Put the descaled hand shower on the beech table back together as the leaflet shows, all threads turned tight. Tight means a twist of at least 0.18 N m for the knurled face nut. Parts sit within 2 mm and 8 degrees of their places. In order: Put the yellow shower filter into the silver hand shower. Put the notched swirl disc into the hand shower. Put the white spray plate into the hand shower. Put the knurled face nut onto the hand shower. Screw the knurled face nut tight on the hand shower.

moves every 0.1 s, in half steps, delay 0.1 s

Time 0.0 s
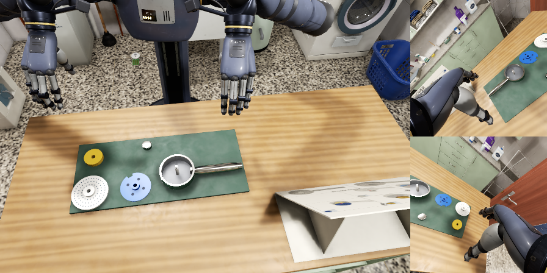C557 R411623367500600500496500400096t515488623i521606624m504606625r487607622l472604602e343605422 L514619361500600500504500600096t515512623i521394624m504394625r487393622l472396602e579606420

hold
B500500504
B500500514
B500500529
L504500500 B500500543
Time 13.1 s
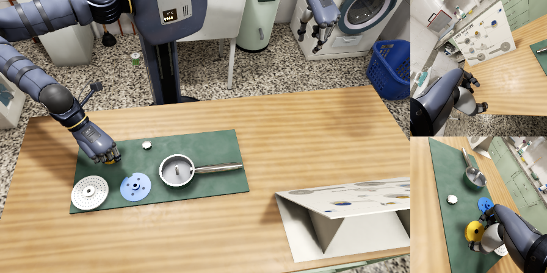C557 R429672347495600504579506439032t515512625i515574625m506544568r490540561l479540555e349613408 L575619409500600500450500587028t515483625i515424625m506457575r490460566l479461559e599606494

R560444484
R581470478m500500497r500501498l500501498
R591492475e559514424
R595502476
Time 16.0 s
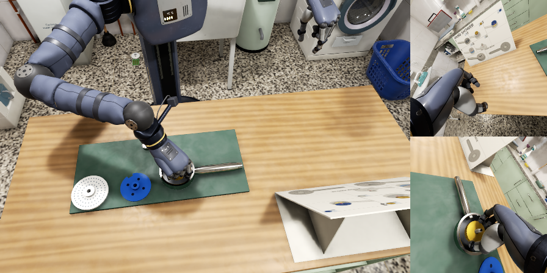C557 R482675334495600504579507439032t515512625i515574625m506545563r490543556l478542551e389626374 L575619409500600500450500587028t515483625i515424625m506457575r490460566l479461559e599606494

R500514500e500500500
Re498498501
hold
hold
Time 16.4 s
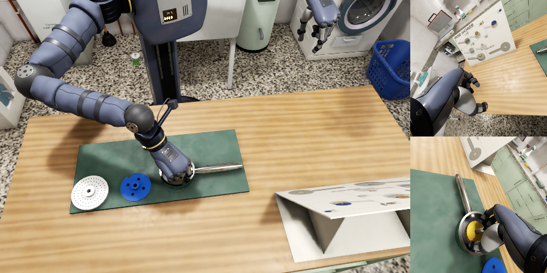C557 R482677334495600504579506439032t515512625i515574625m506545563r490543556l478542551e389626375 L575619410500600500450500587028t515483625i515424625m506457575r490460566l479461559e599606494

Rt501506499i501494499
Rt500501500i500501500
Rt500498500i500502500
R500498500t500497500i500503500
R500478500t500496500i500504500
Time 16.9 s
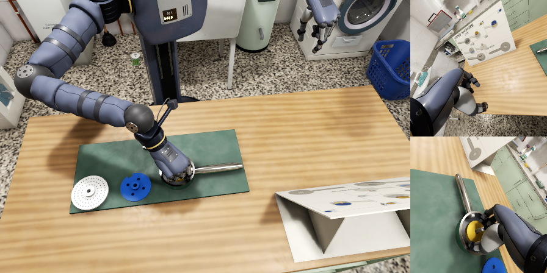C557 R481677334495600504579506439034t515511624i515576626m506545563r490543556l478542551e389626375 L575619410500600500450500587028t515483625i515424625m506457575r490460566l479461559e599606494

R500448500
R498422499500498500500t500499500
R491412498500492500500t500502500i500503500m500499505r500498504l500498504
R466430491500470500500t500503500m500498507l500499503
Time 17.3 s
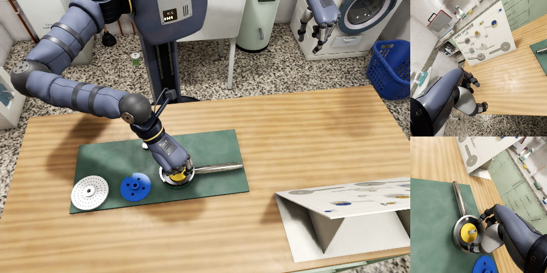C557 R481664334495600504580506440039t515508624i515580626m506545563r490543556l478542551e389623374 L576619409500600500450500587028t515483625i515424625m506457575r490460566l479461559e599606494

R442458482499450498500m500498508r500498507l501498506
R429484477499440496500m500500506r500500504l501500503
R425502478499438496500m500501504r500500504l500500503
R427512480499438496500m500501503l500500502e482502509
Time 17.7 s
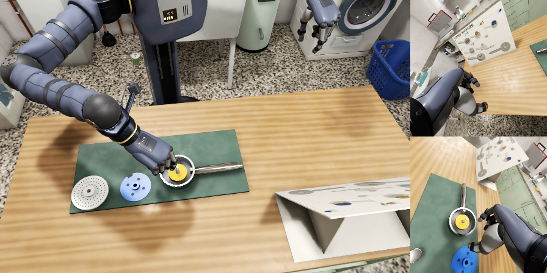C557 R469657330496600501596504474037t515511624i515582626m506543572r490541563l479540556e383620377 L575619409500600500450500587028t515483625i515424625m506457575r490460566l479461559e599606494

R431514479499438496500r500500502
R436522479501440496500r500500502
R443532483501444496500l500500501
R463540488499460498500r500499501
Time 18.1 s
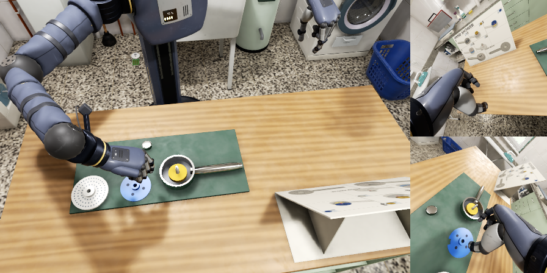C557 R454661326499600500598501518037t515511624i515582626m506543574r490541565l478540558e381622378 L576619410500600500450500587028t515483625i515424625m506457575r490460566l479461559e599606494

R481540493500476500500
R493526498501488502500l501499501
hold
hold
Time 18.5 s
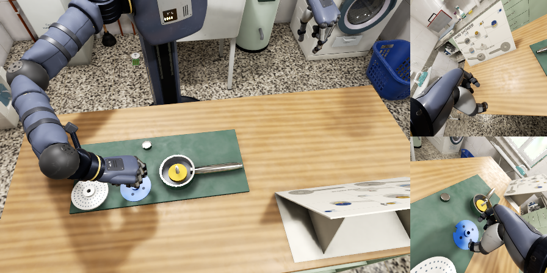C557 R450668324500600500594500534037t515511624i515582626m506543574r490540566l479539559e384625377 L575619409500600500450500587028t515483625i515424625m506457575r490460566l479461559e599606494

hold
hold
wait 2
R501524502t500505500i500495500
R501548502499500498500
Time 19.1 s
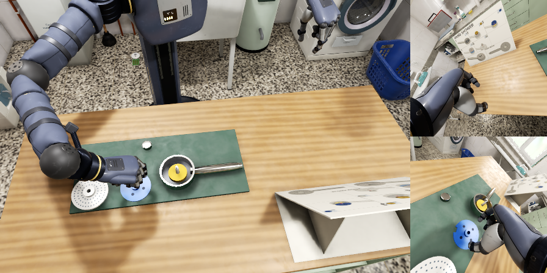C557 R450668324500600500594500534037t515511624i515582626m506543574r490540566l479539560e384625376 L575619409500600500450500587028t515483625i515424625m506457575r490460566l479461559e599606494

R500550500i500495500
R499538498t500504500i500495500
R502526499t500504500
R502516501t500504500
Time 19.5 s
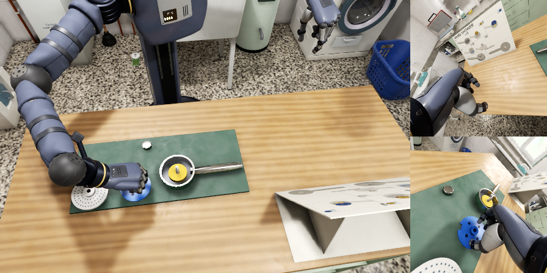C557 R450678324500600500594500534028t515517624i515575626m506543574r490540566l479539560e384629377 L575619409500600500450500587028t515483625i515424625m506457575r490460566l479461559e599606494

R501508502t500502500i500497500
Rt500506499i501492499m500500498r500500498l500501498
Rt500501500i500499500m499500500r500501500l500501500
Ri500502500m500500501
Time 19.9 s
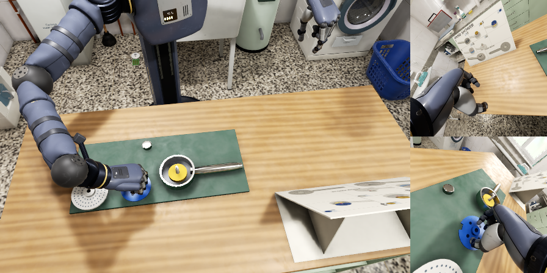C557 R450679325500600500594500534020t515522624i515570625m506543573r490540565l479539559e384629377 L575619410500600500450500587028t515483625i515424625m506457575r490460566l479461559e599606494

Rt500502500i500497500m500500501r500500501l500500501
R500500500t500504500
R500498500t500505500
Rt500504500i500495500
Rt500504500
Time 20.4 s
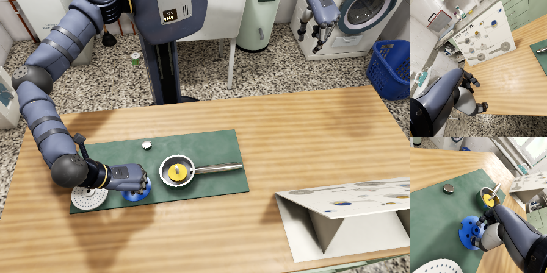C557 R450679325500600500594500534016t515525624i516567625m506543574r490540566l479540560e384629377 L575619409500600500450500587028t515483625i515424625m506457575r490460566l479461559e599606494

Rt500504500i500496500
Rt500504500i500495500
Rt499500500i500499500
Rt500504499i500496499r500500499
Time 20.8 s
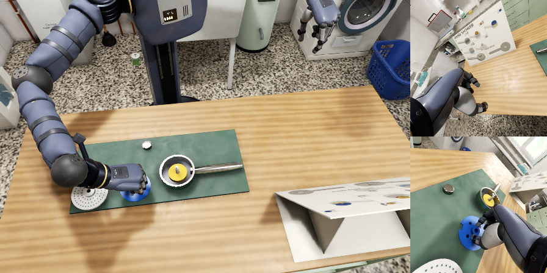C557 R450679325500600500594500534010t515528625i515564626m506543574r490540566l478540560e384629377 L575619409500600500450500587028t515483625i515424625m506457575r490460566l479461559e599606494

Rt501508498i501492497m500500497r500500497l500500498
Rt501512497i501489497l501500497
R500496500t501511497m500500497r500500497
R500480500t501512497i502490497m500500497r500500497l501501498e498486499
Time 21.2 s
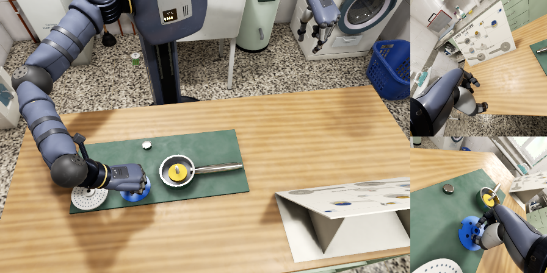C557 R450679324500600500594500534009t515529624i515562625m506544572r490540564l479540557e384629377 L575619409500600500450500587028t515483625i515424625m506457575r490460566l479461559e599606494

R500460500500502500500i502489497m500500497r500500497l500500498
R505434503500510500500m500500497r500500497l500500498
R512420505500520500500m500500497r500500497l500500498
R521434506500540500500
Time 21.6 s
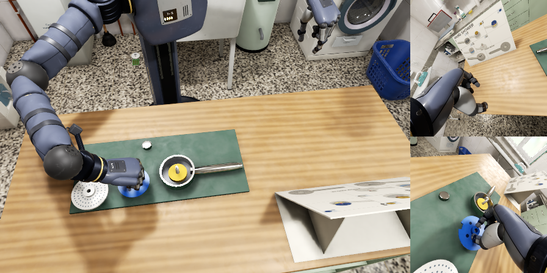C557 R451668325500600500596500529008t515530624i516562626m506544568r490540560l479540555e383626377 L575619409500600500450500587028t515483625i515424625m506457575r490460566l479461559e599606494

R530460510500560500500m500500497r500501497l500501498
R535482513500568500500
R537492512500568500500m500500497l500501498e472484517
R537498512501568498500
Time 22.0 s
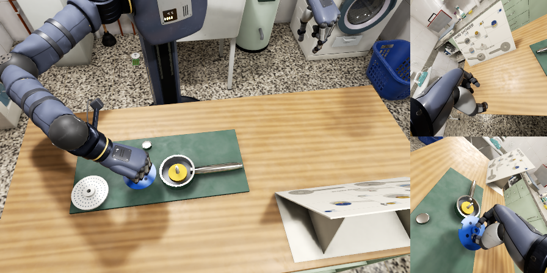C557 R457661327499600500599501486008t515530624i516562626m506544565r490541557l478541552e377622380 L575619409500600500450500587028t515483625i515424625m506457575r490460566l479461559e599606494

R537500512501568498500m500501498r499501499
R537502512500568500500
R538500510500570500500
R536502510500570500500r500502499
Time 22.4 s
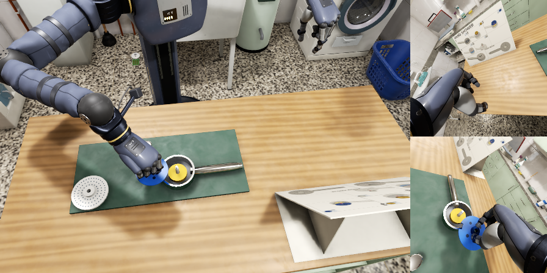C557 R466661329500600500579500439009t515530624i516562626m507545563r490542556l478541551e375620381 L575619409500600500450500587028t515483625i515424625m506457575r490460566l479461559e599606494

R536502510500568500500
R537502512500568500500
R537502512500570500500e566502468
R534500511500568500500e572498468
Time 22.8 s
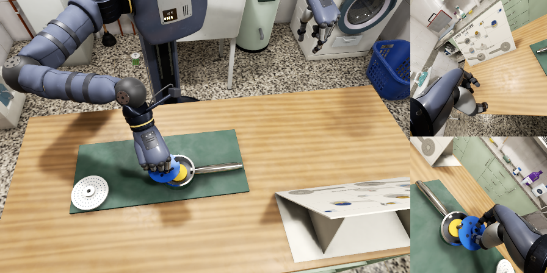C557 R474661332500600500539500408009t515530624i516562626m507545563r490543556l478541551e384621376 L575619409500600500450500587028t515483625i515424625m506457575r490460566l479461559e599606494

R532500509500562500500
R527502507500550500500
R518502505501536502500
R507502504501520502500
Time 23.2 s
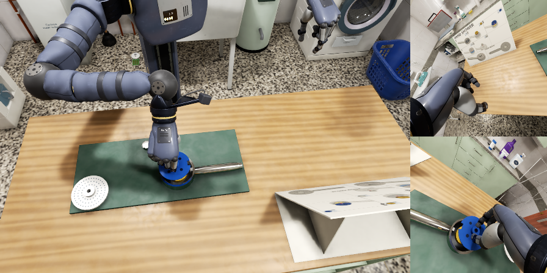C557 R480661333501600500497500400009t515530624i516562626m507545563r490543556l478541551e399622371 L576619409500600500450500587028t515483625i515424625m506457575r490460566l479461559e599607494

hold
R500500500
hold
hold
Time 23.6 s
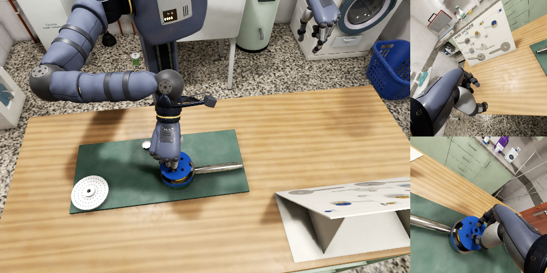C557 R481662334500600500492500400009t515530624i516562626m507545563r490543556l478541551e402622370 L575619409500600500450500587028t515483625i515424625m506457575r490460566l479461559e599607494

hold
hold
R499504502500494500500
R499510502500490500500
R498516501500492500500
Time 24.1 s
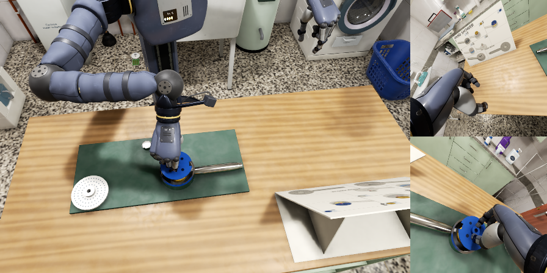C557 R481662334500600500495500400009t515530624i516562626m507545563r490543556l478541551e402622370 L575619409500600500450500587028t515483625i515424625m506457575r490460566l479461559e599607494

R500520500
R502526499
R500530500
R501532502
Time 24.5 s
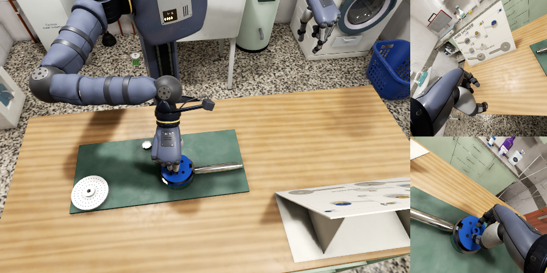C557 R481667334500600500497500400009t515530624i516562626m507545563r490543556l478541551e401624370 L575619409500600500450500587028t515483625i515424625m506457575r490460566l479461559e599607494

R500530500
R500524500
R498516501
hold
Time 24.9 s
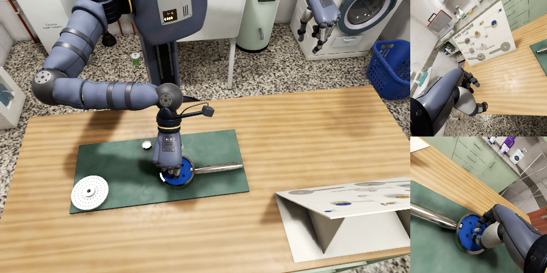C557 R481673334500600500497500400009t515530624i516562626m507545563r490543556l478541551e401627371 L575619409500600500450500587028t515483625i515424625m506457575r490460566l479461559e599607494

R500502500
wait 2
Rt501508498i501492497
Rt500503499i500497499
Rt500499500i500501500
R500496500t500498500i500502500
R500472500t500497500i500503500e501484498
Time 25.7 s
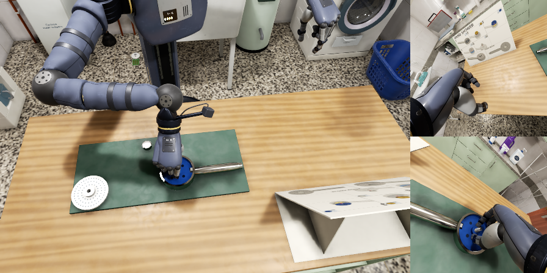C557 R481674334500600500497500400010t515528624i515563625m507545563r490543556l478541551e401627371 L575619410500600500450500587028t515483625i515424625m506457575r490460566l479461559e599607494

R498444499t500496500i500504500e497470497
R482422497t500491500i500511500m500499505r500498504l500499502e485466500
R460420493500498500500m500499506l501498506e466466506
R429448485500494500500m500501507r500498507e437476519
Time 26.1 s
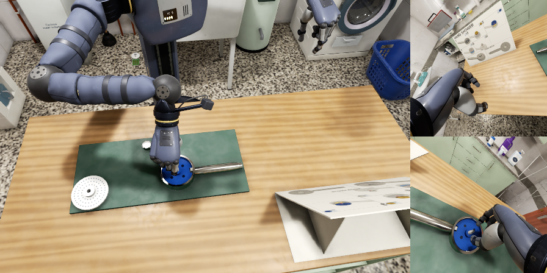C557 R479663334500600500497500400018t515523624i516569625m507544564r490543556l478541552e400622370 L576619409500600500450500587028t515483625i515424625m506457575r490460566l479461559e599606494

R404482478500494500500m500500506r500500504l500500502e412488532
R393500475502494499500m500500505r500500502l500500502
R391506476502492499500r500500502
R393504477500492500500m500500502l501499503
